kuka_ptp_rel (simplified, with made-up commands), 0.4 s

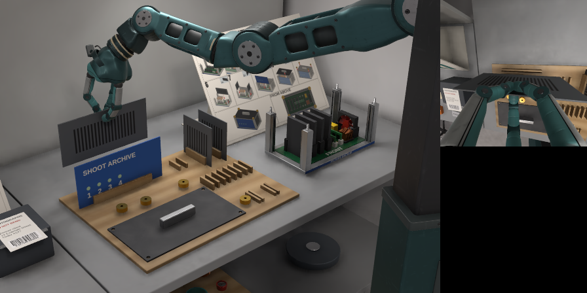R joints -50 62 39 34 -59 134, 463 565 193, 4 22 -98, -1 -98 -22, 0, tips 0 -7 152, 6 3 152, -10 6 151. Torso joints 688. Base. Camera -926 557 816, 87 -17 -46, -19 -98 -1

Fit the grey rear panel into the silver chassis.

PTP_REL {A1 -0.03, A2 -0.21, A3 -0.99, A4 0.38, A5 1.00, A6 -0.76}
GRIP(5.6)
SET_torso({t1 39.0})
